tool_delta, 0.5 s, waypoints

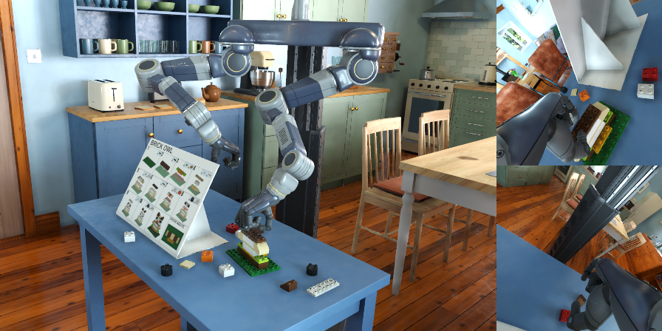R -66 454 1464, 0 100 0, 83 0 56, 26, tips 16 19 107, 16 76 108, 6 44 74, -10 40 66, -21 39 60. L 33 549 1196, 0 100 0, 100 0 7, 13, tips 17 -27 107, 18 -66 108, 7 -43 74, -10 -40 66, -22 -39 59. Base. Camera 641, 1 28 96, 100 -3 0

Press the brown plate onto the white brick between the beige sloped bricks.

R500500500500500500501t500499500i499500500m500500500r500500499l500500500 L500501501501500611490t500494500i501510500m500500500r500500500l500500500 B500500500
